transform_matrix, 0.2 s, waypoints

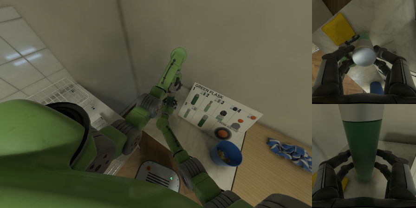R 624 97 82, 97 4 -25, 4 -100 0, 53, tips 19 -35 146, 18 34 145, -18 33 146, -18 -33 146. L 633 99 222, 0 0 -100, 67 -74 0, 43, tips 20 29 146, 18 -30 146, -18 -29 146, -18 30 146. Base. Camera 102 26 780, 54 20 -82, 35 -94 0
right matrix: 0.248 0.043 0.968 0.624 0.015 -0.999 0.041 0.097 0.969 0.004 -0.248 0.082; gripper: 0.053; thumb: 0.019 -0.035 0.146; index: 0.018 0.034 0.145; middle: -0.018 0.033 0.146; ring: -0.018 -0.033 0.146
left matrix: 0.743 0.670 0.001 0.633 0.670 -0.743 -0.003 0.099 -0.001 0.003 -1.000 0.222; gripper: 0.043; thumb: 0.020 0.029 0.146; index: 0.018 -0.030 0.146; middle: -0.018 -0.029 0.146; ring: -0.018 0.030 0.146
base: 0.000 0.000 0.000

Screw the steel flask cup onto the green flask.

right matrix: 0.245 0.060 0.968 0.625 0.016 -0.998 0.058 0.098 0.969 0.001 -0.246 0.082; gripper: 0.038; thumb: 0.019 -0.009 0.138; index: 0.019 0.000 0.135; middle: -0.017 -0.001 0.134; ring: -0.017 0.000 0.135
left matrix: 0.837 0.547 -0.001 0.632 0.547 -0.837 -0.004 0.098 -0.003 0.002 -1.000 0.222; gripper: 0.025; thumb: 0.018 0.022 0.144; index: 0.018 -0.017 0.144; middle: -0.018 -0.017 0.143; ring: -0.018 0.017 0.143
